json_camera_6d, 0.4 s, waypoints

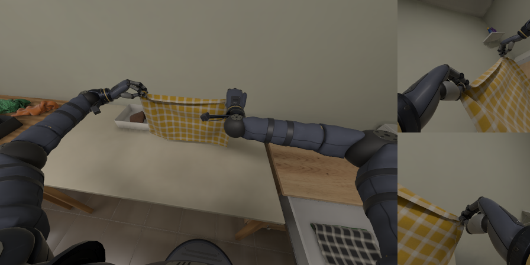R 139 -141 598, 14 -8 99, 11 -99 -10, 0, tips 13 52 120, 21 56 125, 4 58 126, -13 51 122, -27 53 110. L -263 -179 638, 75 15 65, -51 75 41, 0, tips 14 -58 117, 26 -47 122, 2 -61 127, -13 -50 122, -28 -52 109. Base. Head 8 45. Camera 1478, 0 -71 -71
{"right": {"position": [0.139, -0.141, 0.598], "rotation": [-0.984, -0.124, 0.126, 0.112, -0.989, -0.097], "gripper": 0.000, "thumb": [0.013, 0.052, 0.120], "index": [0.021, 0.056, 0.125], "middle": [0.004, 0.058, 0.126], "ring": [-0.013, 0.051, 0.122], "little": [-0.027, 0.053, 0.110]}, "left": {"position": [-0.263, -0.179, 0.638], "rotation": [0.422, 0.641, -0.641, -0.513, 0.752, 0.414], "gripper": 0.000, "thumb": [0.014, -0.058, 0.117], "index": [0.026, -0.047, 0.122], "middle": [0.002, -0.061, 0.127], "ring": [-0.013, -0.050, 0.122], "little": [-0.028, -0.052, 0.109]}, "base": [0.000, 0.000, 0.000], "head": [0.139, 0.786]}

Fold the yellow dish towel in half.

{"right": {"position": [0.136, -0.104, 0.612], "rotation": [-0.983, -0.122, 0.134, 0.112, -0.990, -0.080], "gripper": 0.000, "thumb": [0.020, 0.076, 0.104], "index": [0.020, 0.036, 0.115], "middle": [0.004, 0.046, 0.120], "ring": [-0.013, 0.051, 0.122], "little": [-0.028, 0.053, 0.110]}, "left": {"position": [-0.266, -0.141, 0.651], "rotation": [0.423, 0.640, -0.641, -0.537, 0.747, 0.392], "gripper": 0.000, "thumb": [0.020, -0.075, 0.105], "index": [0.020, -0.037, 0.117], "middle": [0.005, -0.046, 0.120], "ring": [-0.013, -0.051, 0.122], "little": [-0.028, -0.052, 0.109]}, "base": [0.000, 0.000, 0.000], "head": [0.139, 0.785]}
